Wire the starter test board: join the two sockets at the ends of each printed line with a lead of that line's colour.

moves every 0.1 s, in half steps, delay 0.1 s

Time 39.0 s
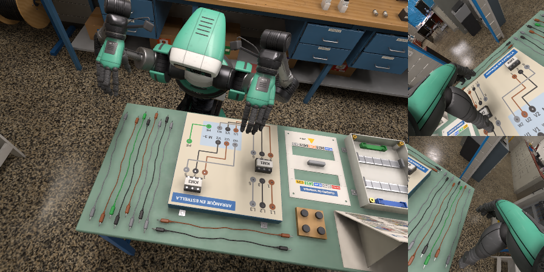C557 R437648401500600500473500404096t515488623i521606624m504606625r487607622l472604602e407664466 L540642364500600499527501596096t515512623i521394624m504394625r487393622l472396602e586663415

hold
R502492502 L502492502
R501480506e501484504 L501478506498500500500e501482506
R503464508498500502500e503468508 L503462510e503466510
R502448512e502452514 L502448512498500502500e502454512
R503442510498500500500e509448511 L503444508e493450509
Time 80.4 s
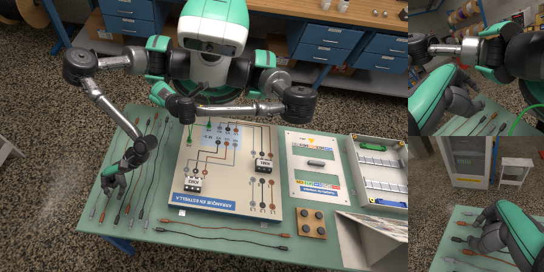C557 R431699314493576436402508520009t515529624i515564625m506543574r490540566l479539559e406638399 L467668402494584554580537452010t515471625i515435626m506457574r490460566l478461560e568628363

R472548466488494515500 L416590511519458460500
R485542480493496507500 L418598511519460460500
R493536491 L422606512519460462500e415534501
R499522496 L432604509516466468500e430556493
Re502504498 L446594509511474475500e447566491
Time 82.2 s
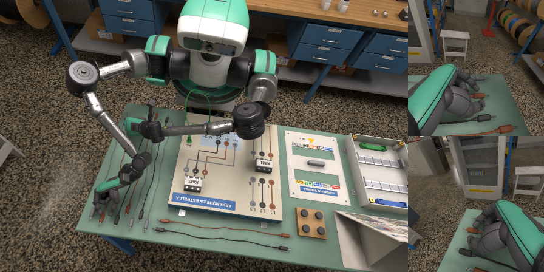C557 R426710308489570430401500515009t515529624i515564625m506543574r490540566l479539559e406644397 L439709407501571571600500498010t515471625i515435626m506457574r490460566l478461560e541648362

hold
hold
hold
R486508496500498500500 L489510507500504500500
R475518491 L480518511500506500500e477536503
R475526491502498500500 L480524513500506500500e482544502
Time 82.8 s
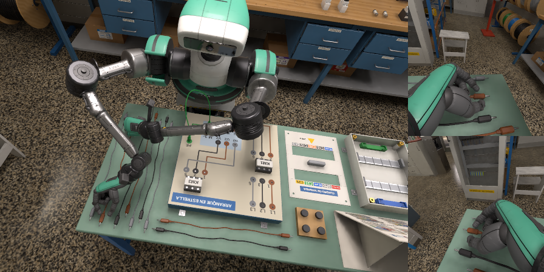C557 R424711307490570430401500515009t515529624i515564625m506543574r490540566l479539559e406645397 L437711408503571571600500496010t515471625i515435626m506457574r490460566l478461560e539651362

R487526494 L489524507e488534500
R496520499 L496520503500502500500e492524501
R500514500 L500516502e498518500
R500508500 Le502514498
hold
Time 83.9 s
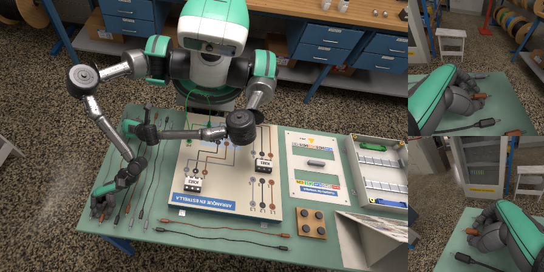C557 R422716306490571430401500514005t516532624i515561626m506543574r490540566l479539559e406647396 L436716409504571571600500495004t515467625i515439626m506457574r490460566l478461560e537658362

Rt499505500i500495500 Lt500494500i501507500
Rt499505500i501495500 Lt499495498i500505498
Rt500505498i501495498 Lt500489496i502510496m500500497r500499498l501499498
Rt500510496i502490496m500500497r500500497l500500498 Lt501484493i503514493r500500497
Rt500512495i502488495l501500497 Lt500486495i502512495m500500497l501499497
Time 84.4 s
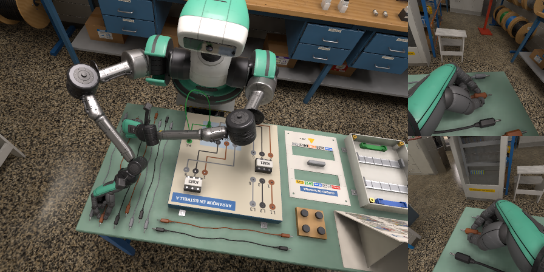C557 R422716306490571430401500514001t516535625i516557625m506544574r490540565l479539559e406647396 L436716409504571571600500495000t516465625i516443626m506457572r490460564l479460558e537658362

Rt500508497i501493497m500500497r500500497 Lt500489496i501510496m500500497r500500497
Rt500506498i501495498m500500497r500500497l501501497 Lt499494498i500506498m500500497r500500497l500500498
Rm500500497r500500497 Lm500500497r500500497l500500498
Rm500500497r500500497l500500498 Lm500500497r500500497l500500498
Rm500500497r500501498l500500498 Lm500500497l500499498
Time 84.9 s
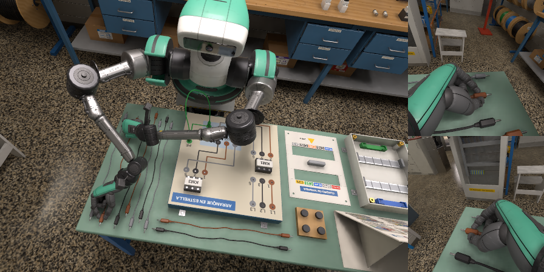C557 R422716306490571430401500514001t516535624i516558625m506544568r491540560l479540554e406647396 L436716409504571571600500495001t516465624i516442625m507456567r490460560l479460554e537658362

hold
Rm500500497r499501499l500501499 Lm500499498r500499499l500499499
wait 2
R502478502 L504478501r500499499e511500495
R502458502 L506454497498502502500e519494492
R502462502 L513432490493506505500e525484491
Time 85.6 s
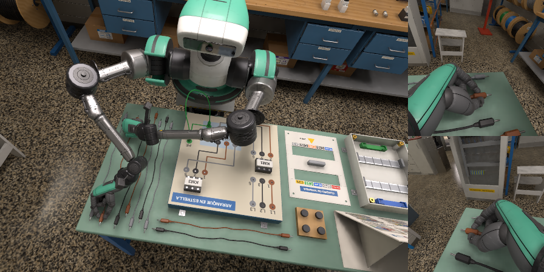C557 R422712306490571430401500514001t516535624i516558625m506544565r490541559l478541553e405645397 L436712408504571570600500494001t515465624i516442625m507455565r490458558l478459553e539657361

L524420483485514506500t501491498i502508498l500500499e527468492
R500498500 L540408469472528512500t501490497i502509497m500500499r500499499e531448494
R500500500 L554404459459540517500t501489496i502511496m500500498l500500498e537438497
R500494500 L561408454453546520500t501488496i501513495r500499498e542432502
R502494502498500498500 L564420456453550520500t501486496i501514495e540442503
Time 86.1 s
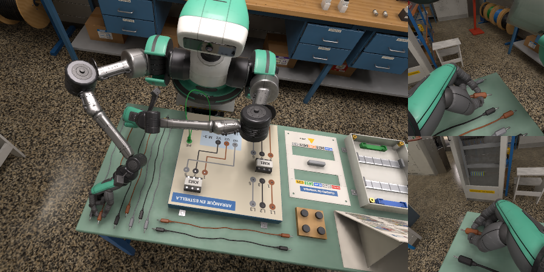C557 R422710306490571430401500514001t516535624i516558625m506544565r490541559l478541553e405644398 L447690399509588547595507469001t515464624i516442625m507455563r490457557l478459551e548645360

R502490502 L566430456453552518500t501485495i502514495
R502488502498500498500 L565442454455554516500t502485495l500499500
R504480501498500498500e499486504 L565450454456556514500
R506476503499500496500 L564458456458556515500
R507464505497502494500 L564462458460558513500
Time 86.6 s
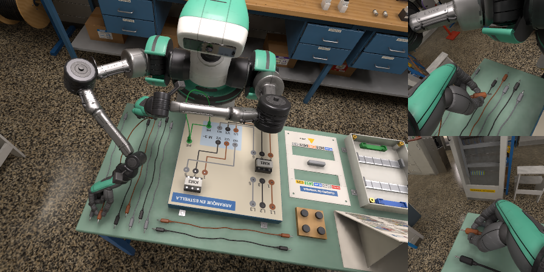C557 R423706307492570429401503514001t516535624i516558625m506544565r490541559l478541553e404642399 L463676386506600505570499428000t516464624i516442625m507455563r490457556l478458551e558635361

R507456509495502493500 L564468456462560509500
R511440512490502487500 L564472456463562507500
R516424516487504480500 L562476456465564505500
R525408524482506471500 L562478456467564504500
R533398529480508467500 L562480456472566500500
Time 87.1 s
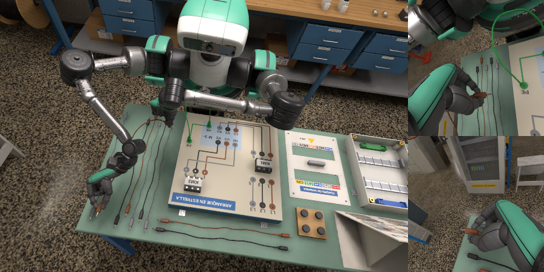C557 R426690310499563423403518516001t516535624i516558625m506544565r490541559l478541553e400639407 L478669373492596473525475406000t516464624i516442625m507455563r490457556l478458551e566632361

R544394534477510459500t501507498i500493498m500501500r500501499l500500499e482480542 L562482456474566499500
R554394537476512452500t502509497i501492497m500501499r500501498l500501499e487478539 L563486454474566497500
R569400540477514448500t502510497i501490497l500501498 L561488454476566495500
R583412541479516445500t502511497i502489496m500500498r500501498 L560488456481566493500
R597426541482516441500t501512496i502487495 L559488453483566490500e533480512
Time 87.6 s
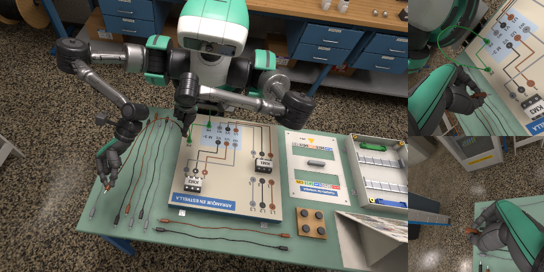C557 R442663319512544411421559518001t517535624i516558625m506545564r490542557l478542551e398634415 L493665360474589462472455415000t516464624i516442625m507455563r490457556l478458551e574633361

R606440540486518438500t501513496m500500499 L561492452485568488500e535456525
R614450539491520434500 L559490451488570484500e534446533
R620460540493520432500 L561490450492568483500e530450534
R622472538497520433500 L559492447494568481500e528456534
R622480536501520434500 L559494447497568479500e524456535
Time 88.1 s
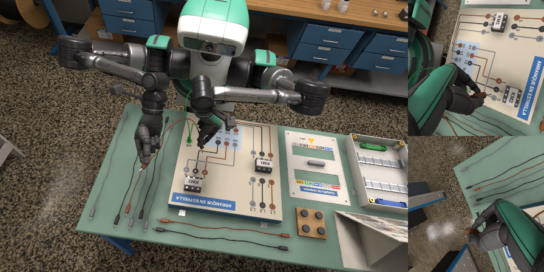C557 R471651329515527405469593521000t517536624i516557625m507545563r490543556l478542551e403628410 L508663348465589471425455452000t516464624i516442625m507455563r490457556l478458551e582622368

R623486533507522434500 L559494447501566476500e514458534
R623490533513522433500 L560496445505564474500e506460533
R625498531517522434500 L560498443510564473500e498464530
R625504529519522436500 L560500441510564469500e495474522
R627514529523522436500 L560504441514562468500e493490507
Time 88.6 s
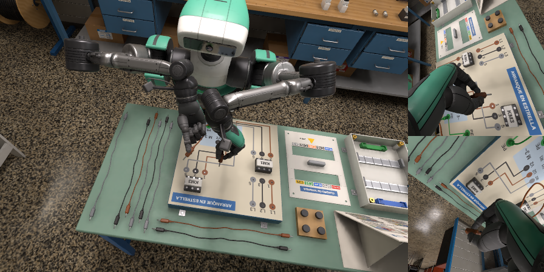C557 R502649337511529405528591530000t516536624i516557625m507545563r490543556l478542551e415624400 L523662334476597493403476502000t516464624i516442625m507455563r490457556l478458551e584613375

R628520527527520437500 L560508441519560466500e488492502
R628530523532520440500 L559514439523556467500e484498496
R626538521534518444500 L559518439523554465500e485508488
R623550518535518446500 L558526441525550465500e487518480
R619558514535516450500 L556534443529546466500e485522478
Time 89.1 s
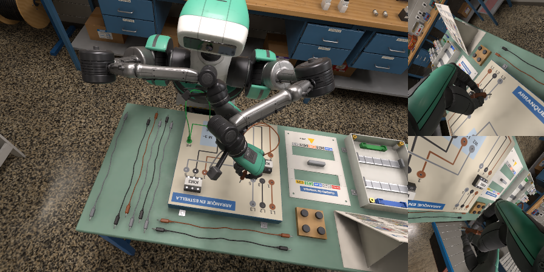C557 R533657343513547413573555540000t517536624i516557625m507545563r490543556l478542551e429625388 L540666320509598517411500546000t516464624i516442625m507455563r490457556l478458551e582614374

R614566509534514454500 L558542447531540466500
R610574505536512458500 L559552451533538466500
R605582498536510460500 L562560458535536466500
R598588489533508464500e562562462 L563570466535532468500
R588596477528508471500e563568466 L563580480530528472500
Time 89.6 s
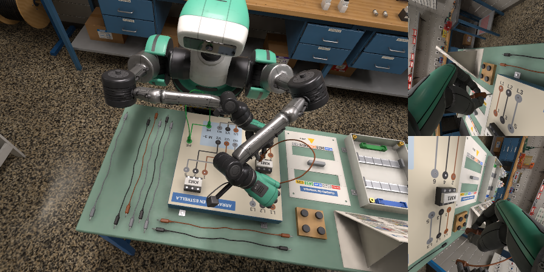C557 R561676344524565428590513541000t517536624i516557625m507545563r490543556l478542551e445637377 L556678309545582535432506573000t516464624i516442625m507455563r490457556l478458551e579621367

R577596470521506477500e558572471 L562584492526522475500
R556580471512504485500 L550570503516514486500
R533560476 L535554511t501488496i502512495
R519538480 L522536513t501490497i502511496
R512530485t500511496i502489496 L517528512t501494498i501507498l501500500
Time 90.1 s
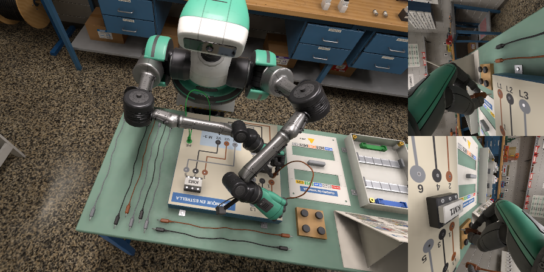C557 R573694337529570434592499539000t517536624i516557625m507545563r490543556l478542551e455649372 L568694309558572539441503581000t516464624i516442625m507455563r490457556l478458551e583627365

R505518491t499507498i501493498 L509516507m500500501r500500501l501501501
Rt499505499i501495499m500500501
R500500500r500500501l501500501
Ri501494498m500500502
Rt501506498
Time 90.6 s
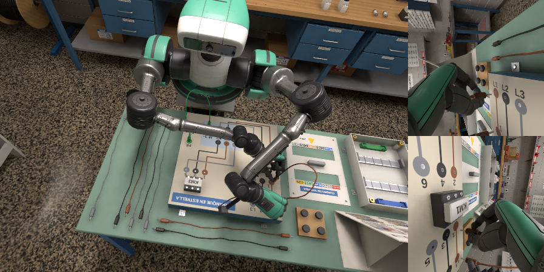C557 R574696336529570434592499539001t515535624i516558626m507545564r490543557l478542552e456651372 L569696310557572539441503581001t516465624i516442626m507455564r490457557l478459552e584628365

hold
hold
R503502506503500496500
R505504511 L500500500500500498500
R505508509503500496500 L498506498497500496500
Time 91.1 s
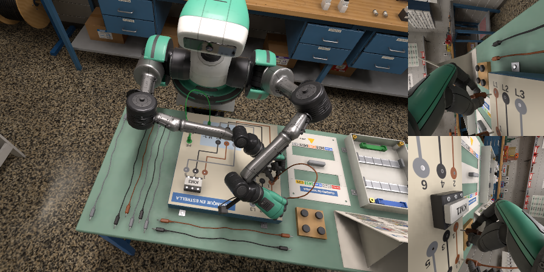C557 R575697337530570435592497539001t516535624i516558625m507545565r490543557l479542552e456652372 L569696310558572539441504581001t516465624i516442626m507455564r490457557l478459552e584628365

R502510502 L497512496495500493500
R500510500 L497512496
R500508500 L498508498
R500508500 L500506500
R500508502 L500506502
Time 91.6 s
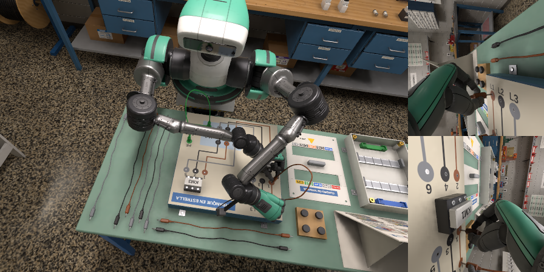C557 R575699337531570435592496539001t516535624i516558625m507545565r490543557l479542552e456654372 L569699309560571538441507580001t516465624i516442626m507455564r490457557l478459552e582629364

hold
R500502500
L500500500
hold
hold
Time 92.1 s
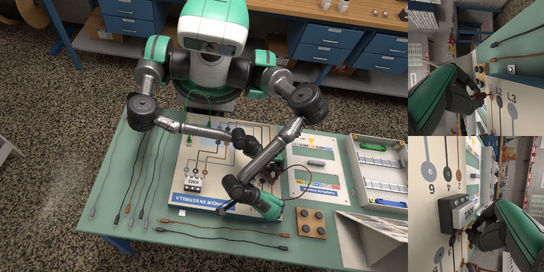C557 R575700337531570435592496539001t515535624i516558625m507545565r490543557l479542552e456654371 L569699309560571537441507580001t516465624i516442626m507455564r490457557l478459552e582629363

hold
hold
R498504502 L498504500
R498508502 L498508502
R498512500 L498512502
R498514498t500508498i501491498 L500512502t500492498i501508498m500500501
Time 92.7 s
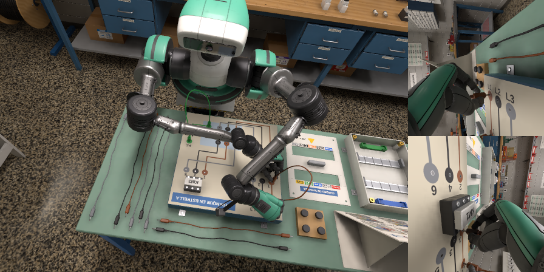C557 R575701338531570435592495539001t515535624i516558625m507545565r490543557l479542552e456655371 L568700309560571537441507580001t515464624i516442626m507455564r490457557l478459552e581630363

Rt501509498i501490497m500500499 Lt501490498i502510497m499500500
Rt502510497i502488496r500500499l500500499 L502508500t502489497i502512496m500500499
Rt502512496i502487495m500500498 Lt502488496i502514495r499500499l500499499
Rt503513496i503486495 Lt503486495i503516494
Rt503514496i503485495r500501499 Li503516494
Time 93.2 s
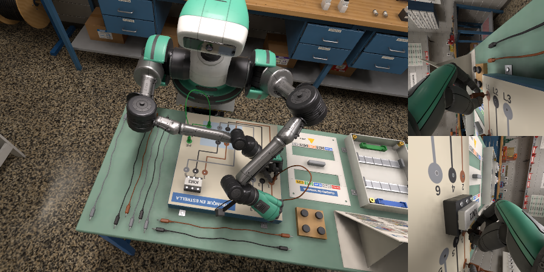C557 R575702338531570435592495539000t514536624i516558625m507545563r490542556l478542551e456656371 L568701309560571537441508580000t513463624i516442626m507455563r490457556l478458551e581630363

hold
R501504496 L504504503
L504502501
R501508494 L504504501
R501514494 L502512502
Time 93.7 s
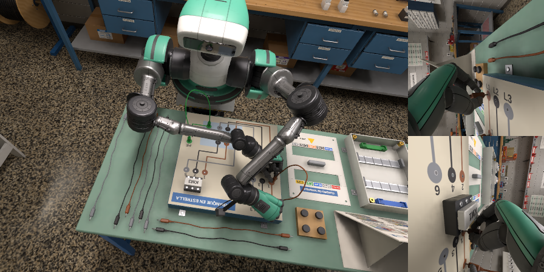C557 R575702338531570435592495539000t514537624i517558626m507545563r490543556l478542551e456656371 L569701309560571537441507580000t513463624i516442626m507455563r489457556l478458551e581630363

R499516496 L502514502
hold
R499510496
hold
hold
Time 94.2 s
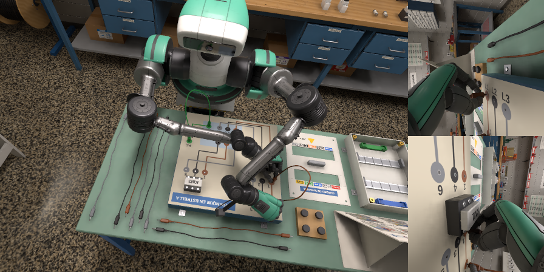C557 R575703338531569435592495539000t513537624i517558626m507545563r490543556l478542551e456657371 L569702309560571537441508580000t513463624i516442626m507455563r489457556l478458551e581631363

hold
R501504496 L502504500t502490497i501511496
R503500496t503508497i501490496m500500502r500499502l500499501 L502500498t500497499i500503499
R503498496t502499500i499500499m500499507r500498505l501498505 Lt500501500i500499500
R501496496t501494500i498506499m500500507r500496507l500499506 L502496500t500501500
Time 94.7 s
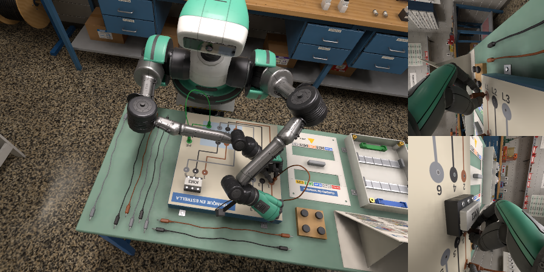C557 R575702337531570435592496539001t514536624i517558626m507544565r490542558l478541553e456656371 L569702309560571537441507580001t513464624i516440626m507455563r489457556l478458551e582631363

R500484498499498504500t501493501i498506500m500499505r500498507l500499504 L504484503504504503500t500502500i500498500
R503470496499494504500t501494500i498506500m500500502 L504470503507508505500t500502500i500498500
R504464497499494506500t500497500i499502500m500500502r500501503l500500502 L504466503507510505500t501505500i500495500m500500502r500501502l500501501
R503470496499494506500m500500502 L503472504507510505500i499497500l501502503
R500482498t500501500m499500502 L504482503506506503500m500501507r500502506l501502506
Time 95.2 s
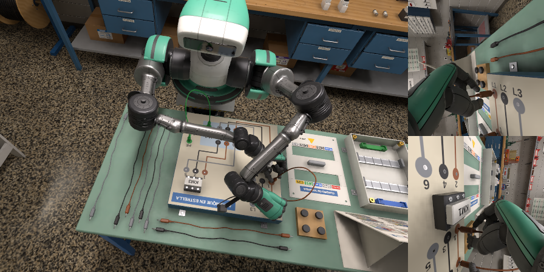C557 R575696336530571436591499542010t515529624i515564625m507544572r490540566l478540558e457652372 L570696310560571537446501584008t514469624i516436626m507455565r490458558l478459552e585627365

Rm499500502l501500501 Lt501502500m500501504r500501504l500500504
Rl501499501 L500500500t501501500l500500502
Rm500500502 Lm499500502r500500502l500500502
hold
Lr500500502
Rt500501500i500499500 Lt500499500i500504499m500500504r500500503l501501502
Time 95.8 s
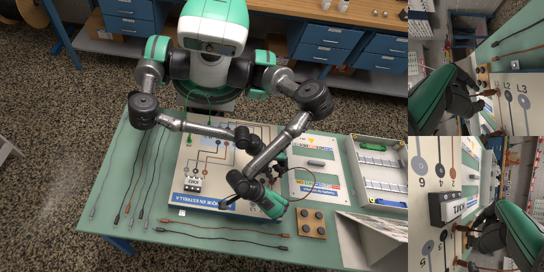C557 R575696336530571436590500543009t515530624i515565625m506544574r490540566l479539559e457652372 L570695310560571538447500585009t515470624i515436626m506457570r490459563l478460558e586627366

R502500500t500505500i500496500 Lt500496500i501507499l501501502
L502500498
Rt500504500i500495500 Lt500496500i500504500
R502500500t500504500i501495500 L502500498t500496500i500503500
Rt500504500i501495500 Li500504500
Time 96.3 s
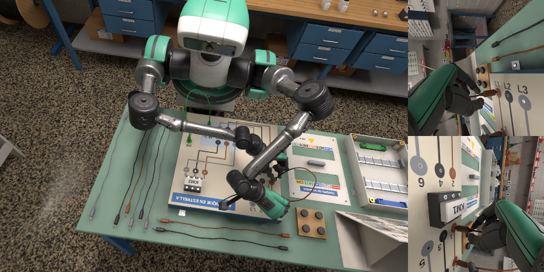C557 R576696336530571436590500543001t515535624i516559625m506544574r490540566l479539559e458652372 L570695309560571538447500585001t515466624i516443625m506457574r490459566l479461560e586627366

Rt500504500i501495500 Lt500496500i500504500
R500500502t500504500i500495500 Lt500496500i500504500
Rt500501500i500497500 Lt500498500i500499500
R498506500t501508498i501492498m500500499r500500499 L498504502t501493498i501508497l500500499
R496512499t502515495i503485494m500500497r500500497l500500498 L496512503t502485495i503516494m500500497r500500497l501500498
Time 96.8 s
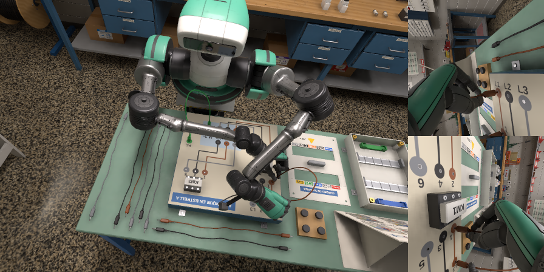C557 R576696336531571436590500543000t515538625i516555626m506544574r490540566l479539559e458652372 L570695309560571538447500585000t515462624i516445626m506457574r490459566l478461560e586627366

R494518499t503522491i504479490 L496518503t503478491i504523490l501500497
R492524499t503523491i504477490m500500497r500500497l501500497 L495522505m500500497r500500497
R492528497m500500497r500500497 L497528504m500500497r500500497l501499497
R493530495m500500497l501501498 L497530504m500500497
R492532497m500500497r500500497l500500498 L500528502m500500497r500500497l500500498
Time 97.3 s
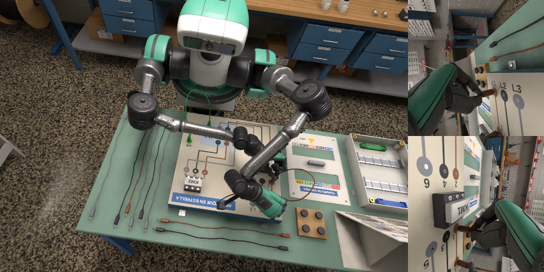C557 R575697336532569436590499543000t512543623i516554626m506544569r490540561l479539556e456654372 L569697310560571537447502585000t512460623i517445626m506456569r490460561l479460555e585628365

Lm500500497r500499497l500500498
Rm500500497r500500497l500500498
Lm500500497r500499497l500499498
Rl500500498
R498518500t505513494i503483492r499500500l501500500
R502504502t504500499i501496497m500500502r499500503l500500502 Lm500499498r500499499l500499499
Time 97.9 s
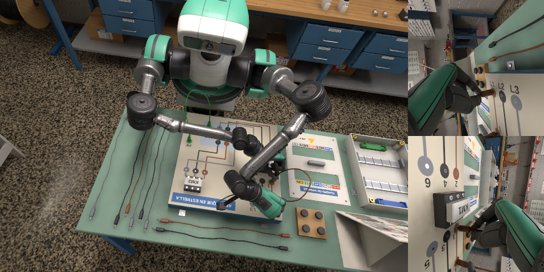C557 R575697336533569435590498543000t511543623i516554626m506544566r491540558l479540553e456654372 L569698310561571536447502585000t512460623i517445626m506456565r490459557l478460552e584628365

R502498502t503489501i499507499m500500508r500500504l500499506
R502492500t503487501i499510500r500500507
R500492500t503488501i498511501m500500505 L499520506
Rt501494501i499506501m500500502
Rt500499500i500502500l500501501
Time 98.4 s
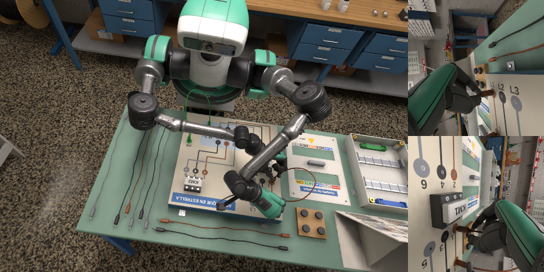C557 R575696337531571436590500543010t515529624i515564625m506544574r490540565l479539558e457653372 L569698310561571537447502585000t511459623i516444626m506455563r490458557l478459551e584628365

Ri500499500
hold
hold
R501500496
R501502494
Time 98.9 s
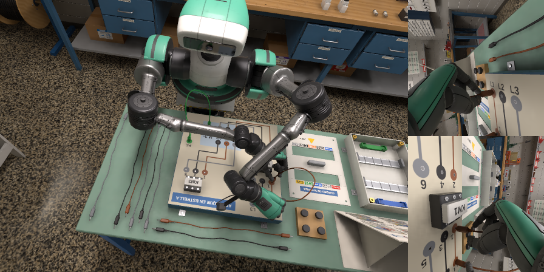C557 R575696337530571436590500543009t515529624i515564626m506544574r490540566l478539559e457653372 L569698310561571537447502585000t511460623i517444626m506455563r490458557l478459551e585628365

hold
hold
hold
R500500502i500498500
R497500504t500504500i500494500
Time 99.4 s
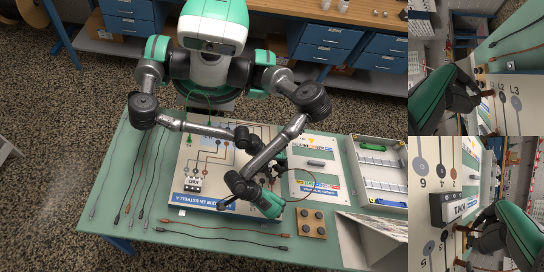C557 R575696336531571436590500543009t515529624i515564626m506544574r490540566l478539559e457653372 L569698310561571537447502585000t511460623i517444626m506455563r490458557l478459551e585628365

Ri501494500e498490502
Rt500504500i501494500
R500502498t500504500i501494500
Rt500504500i500494500
Rt500504500i501494499
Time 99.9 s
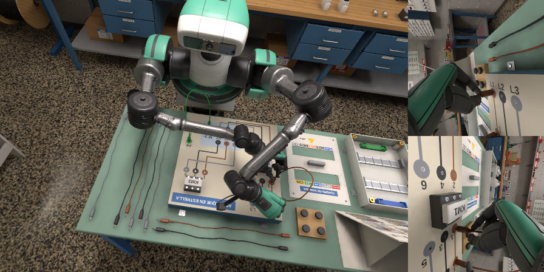C557 R575696337531571436590500543000t515535624i516556626m506544574r490540566l478539559e457652372 L569698310561571537447502585000t511460623i516444626m506455563r490458557l478459551e584628365

R501502496t500504500i501496499
R501506494t500504499i501493498
R501514494t501512496i502485495m500500497r500500498l501500498
R499520494t502520492i504477490r500500497
R495528495t504522491i505476489m500500497l501500497
